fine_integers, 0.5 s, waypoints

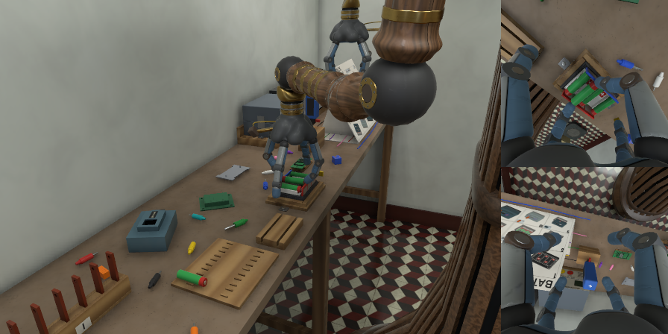R 398 -549 278, 0 0 -100, 53 85 0, 121, tips 0 -70 179, 70 0 179, 0 70 179, -70 0 179. L 415 -86 73, 0 0 -100, 100 2 0, 62, tips 0 40 179, 115 0 177, 0 -42 179, -115 0 177. Base. Camera 35 820 513, 46 -80 -39, -88 -47 -5
39834,-54939,27761,-8734,-30172,-26,12073,0,-7045,17893,7032,1,17920,-10,6988,17908,-7014,3,17896,41501,-8637,7306,-22013,-22387,76,6250,0,4040,17936,11548,0,17676,45,-4169,17899,-11541,-2,17719,0,0,0

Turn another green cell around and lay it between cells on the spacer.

39843,-54943,27755,-8733,-30170,-28,12106,0,-7092,17844,7023,1,17928,-10,7023,17911,-6981,3,17857,41499,-8649,7281,-22021,-22397,62,7106,0,4339,17935,12948,0,16976,43,-4578,17893,-12841,-2,17069,8,-6,-2
